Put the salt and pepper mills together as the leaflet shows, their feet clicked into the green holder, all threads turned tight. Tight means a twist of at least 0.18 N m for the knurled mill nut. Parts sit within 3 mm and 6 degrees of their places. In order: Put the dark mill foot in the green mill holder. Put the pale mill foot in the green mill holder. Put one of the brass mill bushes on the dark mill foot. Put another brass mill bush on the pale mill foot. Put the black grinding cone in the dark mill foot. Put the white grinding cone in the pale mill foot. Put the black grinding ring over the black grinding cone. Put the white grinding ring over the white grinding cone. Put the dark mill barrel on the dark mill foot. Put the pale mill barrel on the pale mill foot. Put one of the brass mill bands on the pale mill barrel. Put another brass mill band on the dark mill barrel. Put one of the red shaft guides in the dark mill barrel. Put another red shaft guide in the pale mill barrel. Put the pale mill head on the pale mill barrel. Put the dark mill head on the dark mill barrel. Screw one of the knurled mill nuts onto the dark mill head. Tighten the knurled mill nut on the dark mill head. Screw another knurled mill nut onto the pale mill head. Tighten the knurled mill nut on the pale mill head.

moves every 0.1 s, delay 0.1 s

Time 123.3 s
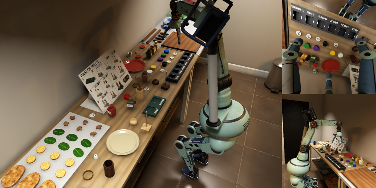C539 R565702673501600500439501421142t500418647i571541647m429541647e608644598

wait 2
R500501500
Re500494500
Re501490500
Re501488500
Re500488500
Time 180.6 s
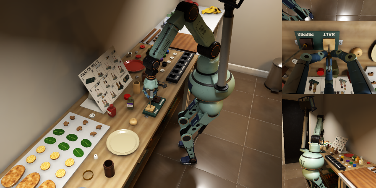C539 R516743543500600500418500443010t500487645i511507646m489506646e564622584

R500519500
R500510501
hold
Rt499509495m517492490
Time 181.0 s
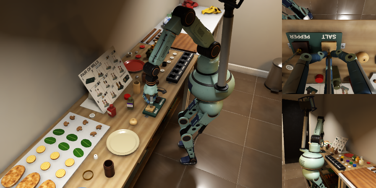C539 R516750543500600500418500443010t500487645i511507646m489506646e562625582

hold
Rt499507497i489495495m513494493
R500499500t500502499i496498498m504498498
R500498500t500499500i501501500m499500500
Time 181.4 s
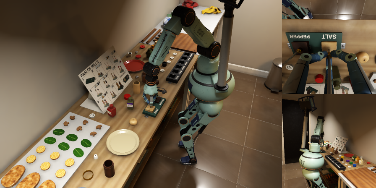C539 R516750544500600500418500443010t500487645i512507646m489507646e562625582

R500498500t500497500i502502500m497501500
R500495500t500495500i504503500m496502500
R500484499500499500500t500483501i514508500m486508500
R500472499500497500500t500486501
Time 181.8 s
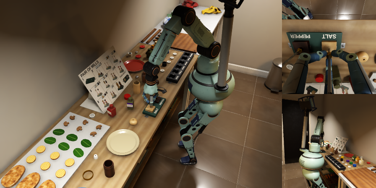C539 R516748544500600500418500443018t500483646i514509646m485508646e564623583

R500460500500496500500m490506500
R500451502500495500500i504502500
R501450509500495499500t500499500
R501454518500495499500
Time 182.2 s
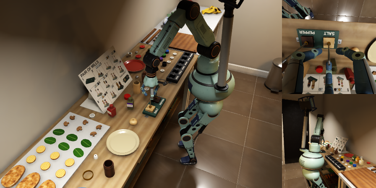C539 R516729544499600500422500438044t500470646i526515646m474515646e572615590

R500470533500495500500
R500486545500495500500
R501498551501495500500
R501503553501495500500
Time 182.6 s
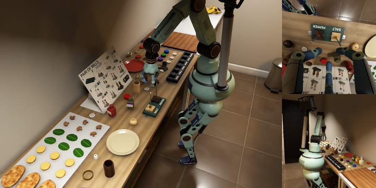C539 R517718560500600499427499432044t500470646i526515646m474515646e579609601

R501506553501495500500
R501506553501495500500
R501506553501495500500
R500506553501494500500
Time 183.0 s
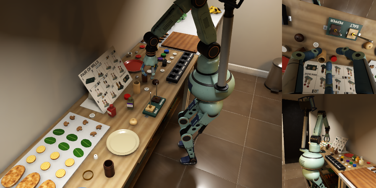C539 R517720583500600500432500426044t500470646i526515646m474515646e583606609

R500506553501494500500
R501506553501495500500
R501506553501495500500
R501506553501495500500
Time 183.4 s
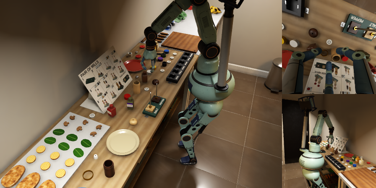C539 R517723607500600499439500421044t500470646i526515646m474515646e584605615

R501506553501495500500
R500507553501495500500
R500507554501495500500
R500506553501495500500
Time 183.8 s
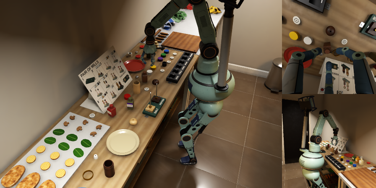C539 R518726630500600499445499416044t500470647i526515646m474515646e582606621

R501506553501495500500
R501507553501495500500
R500506554501495500500
R500506554501495500500
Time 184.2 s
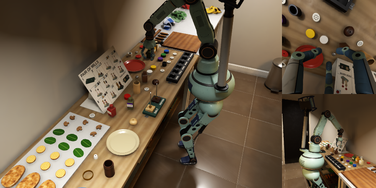C539 R518728653500600499452499412044t500470647i526515646m474515646e577609629

R501507553501495500500
R501507553501494500500
R500506553501495500500
R500506553501495500500
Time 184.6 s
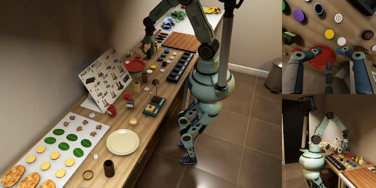C539 R518731677500600499460499408044t500470646i526515646m474515646e572614640

R501507553502495501500
R501507553502495501500
R501507552501495500500
R500508552501495500500
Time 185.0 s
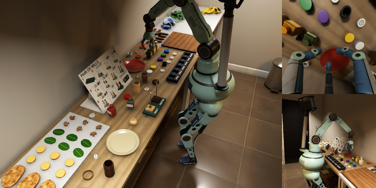C539 R519734700500600500467500406044t500470646i526515646m474515646e568621653

R500514551501495500500
R499520548501496500500
R498527544
R497532539
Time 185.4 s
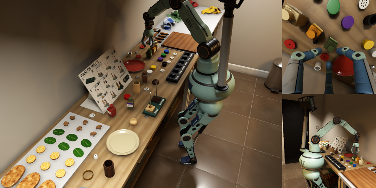C539 R518740722500600500473500404044t500470647i526515646m474515646e564634667

R497530530
R497522519
R498511508
R499504502
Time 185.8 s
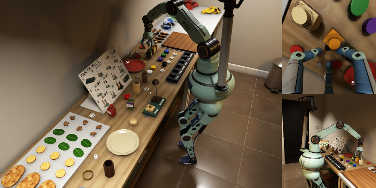C539 R517752733500600500473500404045t500470647i526517646m474515646e561644674

Ri501498500
hold
hold
R499500500500501500500i501497501
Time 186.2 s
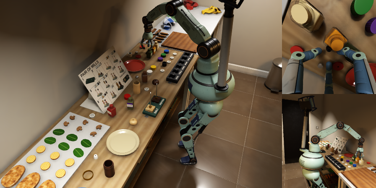C539 R517752734500600500473500404045t500470647i526517646m474515646e561644674

R497499499499503500500
R495500499499504500500
R495500499500504500500
Ri499500499
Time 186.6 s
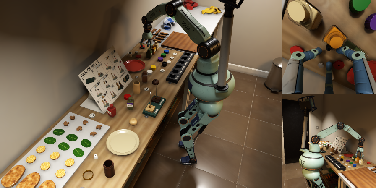C539 R515752733500600500468500405045t500470647i527514647m474515646e560645674

hold
Ri499501499
Ri500501500
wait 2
R501510501t500505500i496498500m504498500
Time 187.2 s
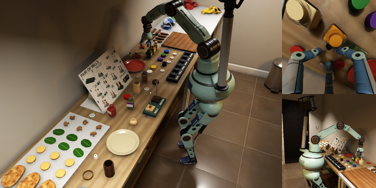C539 R515752733500600500468500405044t500470647i526515646m474515646e560645674

R502520501
R501525500t500505500
R500527500t500505500i496498500m504498500
R500521500t500505500i496498500m504498500
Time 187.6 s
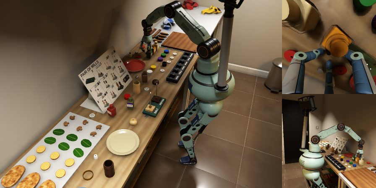C539 R516762733500600500468500405035t500475646i522513646m478513646e559650677

R500515500t500505500i496498500
R500507500t500505500i496498500m504498500
Rt500504500i496498500m504498500
R500504499t500504500i496497500m504498500
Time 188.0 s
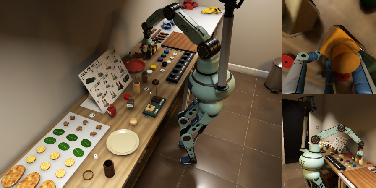C539 R516765734500600500468500405025t500481646i518511646m482511646e558652678

R500504499500500500500t500505500m504498500
Ri496497500m504498500
Rt500501500i499499500m501499500
Rt500503498i495496497m505497497
Rt500507496i491494495m509495495
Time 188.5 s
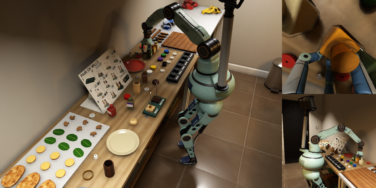C539 R516765733500600501468501405021t500483647i517510647m484510647e558652677

Rt500509495i489494494m511494494
Rt500508496i490494495
R499501499
R497489499
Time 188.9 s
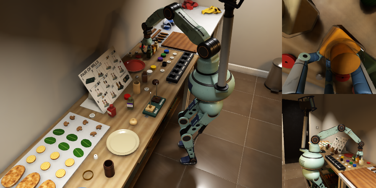C539 R516765733500600500468500405019t500484646i516509646m485509646e558652677

R495474499
R491459498
R488452496
R491452488500502500500
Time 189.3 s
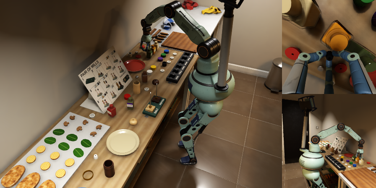C539 R512752733500600500468500405019t500484646i516509646m485509646e559645673

R497461477500505500500
R502473463500506500500
R504486452499506500500
R504492447499506500500
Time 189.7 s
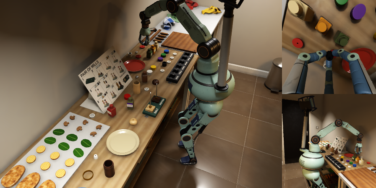C539 R512737720500600501461501408019t500484646i516509646m485509646e563631662

R504493446499505500500
R504493446499505499500
R504494447499506499500
R504494445499506500500
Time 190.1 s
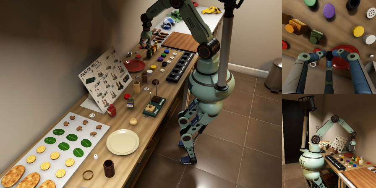C539 R514734696500600501453500412019t500484646i516509646m485509646e567620648

R504493446500506500500
R504493446500506500500
R504494445499506500500
R504494446499506500500
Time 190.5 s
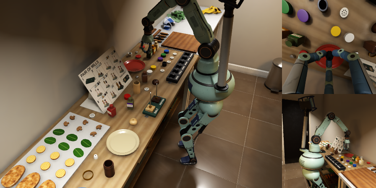C539 R516732672499600501445501416019t500484646i516509646m485509646e573612635

R504493446499505499500
R504493447499505499500
R504494446499506500500
R504494445499506500500
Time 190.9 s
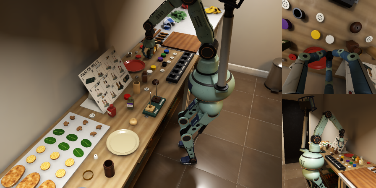C539 R518729649500600501438501421019t500484646i516509646m485509646e579607625

R504493446499506500500
R503493447499506500500
R504494447498505500500
R504494446498505499500
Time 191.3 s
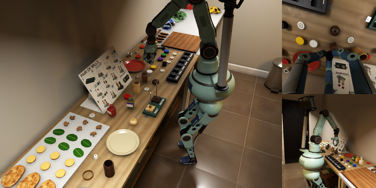C539 R520726625499600501431501427019t500484646i516509646m485509646e585605618

R504493445499506499500
R503494445499506500500
R503494445499506500500
R504494445499506500500
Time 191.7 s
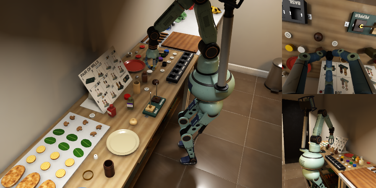C539 R522723601500600501425500434019t500484646i516509646m485509646e587604612

R503494446499505500500
R503495445499505499500t500507497i490496495
R503497448499506499500
R502503459499505500500
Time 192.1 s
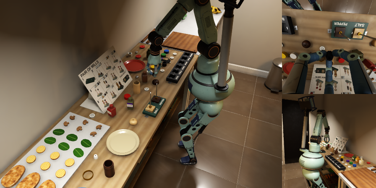C539 R524721577500600501420501440019t500484646i515509646m485509646e585605606

R502508474499503500500
R500506487
hold
R499500500499500500500
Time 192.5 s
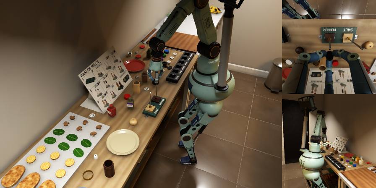C539 R525723567500600501417500444019t500484646i515510646m485509646e583607603

R500500500
hold
hold
R500500500
R502500499
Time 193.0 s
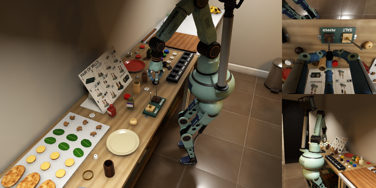C539 R525723567500600500417500444019t500484646i515510646m485509646e583607603

R504500498i491494495
R505500498
R505500498
R504501498
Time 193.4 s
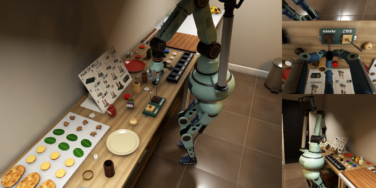C539 R527723566500600500417500444019t500484646i516509645m485509646e584606603

R503502499
R502504500
R501505500
R500506500
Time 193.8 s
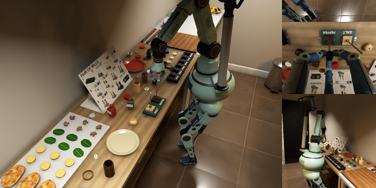C539 R528725566500600500417500444019t500484646i516509645m485509646e583607603

R500505500
R500503500
hold
hold
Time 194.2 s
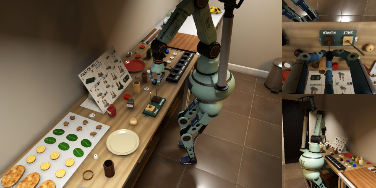C539 R528726566500600500417500444019t500484646i515509645m485509646e582607602

R500509500
R500519500
R500527500
R500532500
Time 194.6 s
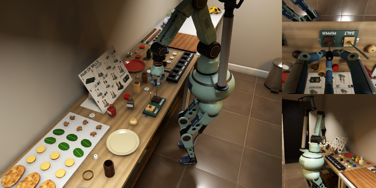C539 R528733566500600500417500444019t500484646i516509645m485509646e578609600

R500535500
R500533500
R500527500
R500519500
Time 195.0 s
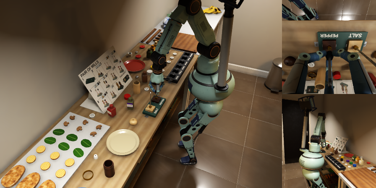C539 R528747566500600500417500444019t500484646i516509645m485509646e570615595

R501510500
hold
hold
R500499500
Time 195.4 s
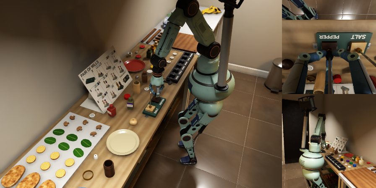C539 R528750566500600500417500444019t500484646i516509645m485509646e568616594

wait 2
Rt500504499i495498498m505498498
R500499500t500501500i499500500m501500500
R500498500t500498500i502501500m498501500
R500495500t500496500i504502500m496502500
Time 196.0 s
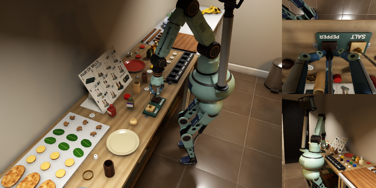C539 R528749566500600500417500444021t500483646i517510646m484510646e569616594

R500484500500496500500t500488500i510505500m491505500
R500472500500491500500t500488500i510505500m491505500
R499460500500486500500t500491500i507504500
R496454499500483500500i503502500
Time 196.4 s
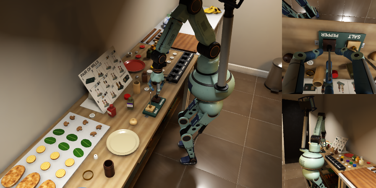C539 R527738566500600500425500434042t500471646i526515646m475514646e576611598

R484459498500482500500i501501501
R471472495500483500500i500500501
R460490488500483499500
R456502479500484500500
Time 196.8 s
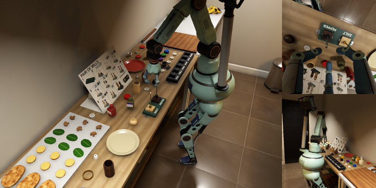C539 R516725563500600500446500416045t500470646i527515647m474515646e575611599

R462508468500490500500
R472508461
R482506464
R490504472
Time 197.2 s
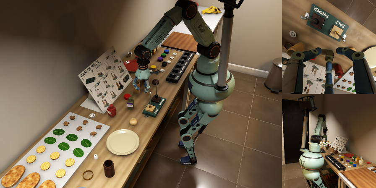C539 R503728548501600500453501412045t500470646i526515647m474515646e564620589

R495502485
hold
hold
hold
